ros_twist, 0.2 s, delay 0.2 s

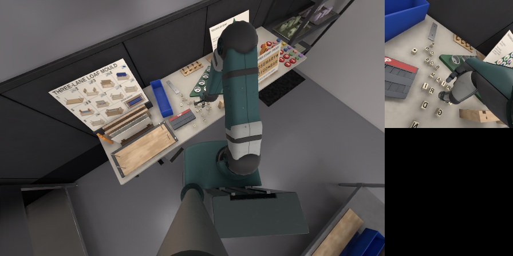R 504 76 96, -12 -1 -99, 98 13 -12, 18, tips 15 24 124, 15 70 125, 6 43 74. Base. Head -3 68. Camera -3 170 893, 37 -2 -93, -5 -100 0

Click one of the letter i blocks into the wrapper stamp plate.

twist: {linear: {x: -0.001, y: -0.002, z: -0.001}, angular: {x: 0.00, y: 0.00, z: -0.02}}
gripper: {position: 0.018}
thumb: {thumb_x: 0.000, thumb_y: 0.000, thumb_z: 0.000}
index: {index_x: 0.000, index_y: 0.000, index_z: 0.000}
middle: {middle_x: 0.000, middle_y: 0.000, middle_z: 0.000}
cmd_vel: {linear: {x: 0.000, y: 0.000}, angular: {z: 0.00}}
head: {pan: 0.00, tilt: 0.00}
